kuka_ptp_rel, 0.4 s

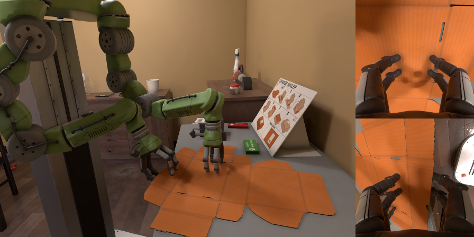R joints -45 -45 47 102 129 101 12, 359 -37 839, 47 0 -88, -88 0 -47, 63, tips 18 -38 147, 18 41 147, -18 42 147, -18 -37 147. L joints -12 -1 41 64 46 -129 -31, 507 103 817, 1 0 -100, 0 100 0, 59, tips 19 38 146, 18 -37 146, -18 -37 146, -18 38 146. Torso joints 719. Base. Camera 685 -691 1255, -36 89 -29, 93 35 -7

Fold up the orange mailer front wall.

R: PTP_REL {A1 7.48, A2 6.31, A3 5.48, A4 -5.16, A5 0.14, A6 5.80, A7 -11.51}
R: GRIP(48.8)
R: SET_index({index_x 0.0, index_y -1.5, index_z -0.3})
R: SET_middle({middle_x 0.0, middle_y -2.5, middle_z -0.8})
L: PTP_REL {A1 -0.01, A2 0.16, A3 -0.09, A4 -0.13, A5 -0.05, A6 0.07, A7 -0.03}
L: GRIP(61.6)
L: SET_index({index_x 0.0, index_y -1.5, index_z 1.0})
L: SET_middle({middle_x 0.0, middle_y -1.4, middle_z 0.5})
